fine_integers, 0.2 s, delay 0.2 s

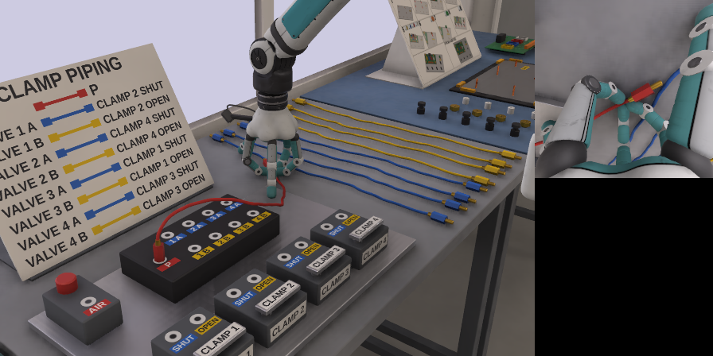R 715 -31 -1, -1 2 -100, -56 -83 -1, 7, tips 0 -11 132, 113 -37 129, 7 10 132, -7 9 132, -118 -37 124. Base. Camera -2 843 558, 57 -69 -45, -77 -64 -1
71450,-3139,-111,-29907,9143,160,706,0,-1108,13220,11262,-3655,12929,693,973,13197,-712,911,13219,-11768,-3749,12415,0,0,0

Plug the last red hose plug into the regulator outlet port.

71378,-3141,-553,-29988,9279,-48,0,0,-842,13265,11330,-3658,12867,306,463,13311,-408,625,13334,-11219,-3673,12947,2,5,3
